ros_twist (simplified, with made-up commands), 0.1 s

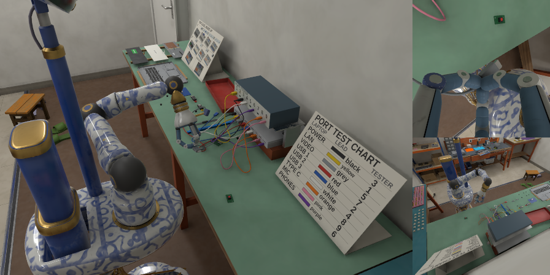R 334 176 938, 10 -53 -84, -77 -58 27, 0, tips 0 -7 133, 6 4 130, -7 6 133. Base. Camera 28 -838 1722, 27 77 -57, 94 -35 -3

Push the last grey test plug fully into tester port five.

twist: {linear: {x: 0.019, y: 0.137, z: 0.159}, angular: {x: 0.03, y: 0.03, z: 0.66}}
gripper: {position: 0.008}
thumb: {thumb_x: 0.000, thumb_y: 0.011, thumb_z: -0.010}
index: {index_x: -0.010, index_y: -0.010, index_z: -0.010}
middle: {middle_x: 0.010, middle_y: 0.000, middle_z: -0.010}
cmd_vel: {linear: {x: 0.000, y: 0.000}, angular: {z: 0.00}}
